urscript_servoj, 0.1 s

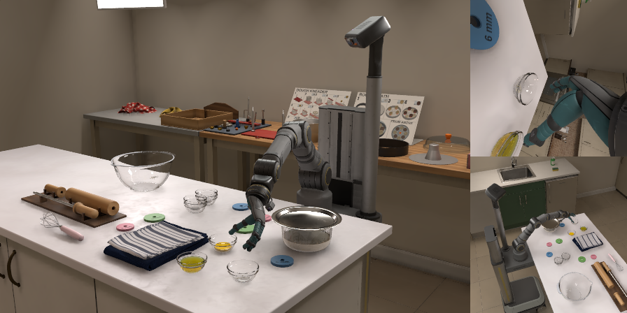R joints -10 39 10 66 -8 20 -57, 701 172 90, 64 -34 -69, 47 88 0, 81, tips 13 -16 100, 18 94 101, 3 95 103. Torso joints 467. Base. Camera 1662 970 614, -74 -62 -24, -64 77 -2
servoj([-0.1779, 0.6771, 0.1673, 1.1433, -0.1479, 0.3422, -0.9966])
rq_move(0)
set_thumb([0.013, -0.016, 0.100])
set_index([0.018, 0.094, 0.101])
set_middle([0.003, 0.095, 0.103])
set_torso([0.467])
set_base([0.000, 0.000, 0.0000])

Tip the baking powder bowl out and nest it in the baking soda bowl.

servoj([-0.1065, 0.8352, 0.3535, 0.9169, -0.1272, 0.4366, -1.2232])
set_base([0.000, 0.000, -0.0001])
